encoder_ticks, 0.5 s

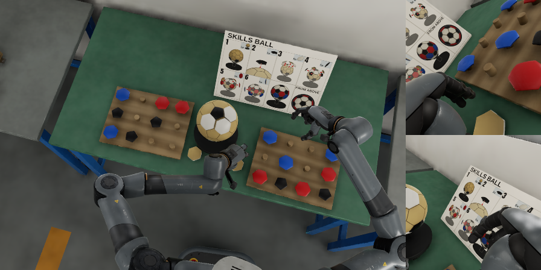R joints 48 71 -32 104 95 -62 24, 615 -199 1051, -16 39 -91, 93 37 0, 40, tips 17 7 124, 27 85 125, 6 44 75, -13 40 67. L joints 56 50 -80 116 33 -53 56, 521 -2 833, 1 1 -100, -80 60 0, 96, tips 17 12 122, 29 -105 124, 6 -103 125, -13 -40 66. Torso joints 629. Base. Camera 103 66 2334, 32 4 -95, 13 -99 0
2591,2858,1682,3236,3126,1341,2326,40,17,7,124,27,85,125,6,44,75,-13,40,67,2683,2616,1142,3367,2418,1447,2686,96,17,12,122,29,-105,124,6,-103,125,-13,-40,66,629,0,0,2048

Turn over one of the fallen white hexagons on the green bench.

2591,2857,1682,3235,3127,1341,2325,40,17,7,123,27,85,125,6,44,75,-13,40,67,2693,2607,1138,3350,2437,1466,2657,83,17,2,123,28,-94,125,6,-96,124,-13,-41,66,629,0,0,2048
